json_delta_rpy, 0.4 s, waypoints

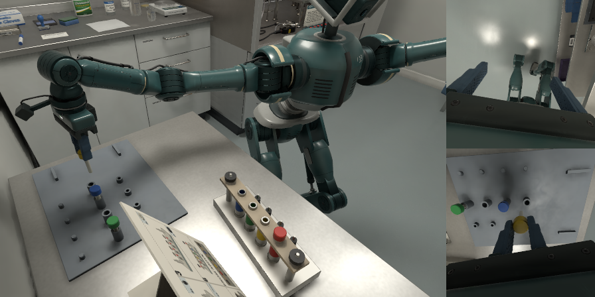R 178 -785 165, 4 -6 -100, -89 -46 0, 24. L 377 177 289, 0 0 -100, 0 -100 0, 110. Base. Camera 775 -654 606, -72 28 -63, 35 94 3

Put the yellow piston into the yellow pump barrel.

{"right": {"position": {"x": 15.1, "y": 18.0, "z": 20.6}, "rotation": {"roll": -0.2, "pitch": 0.1, "yaw": 1.6}, "grip": 0.00}}
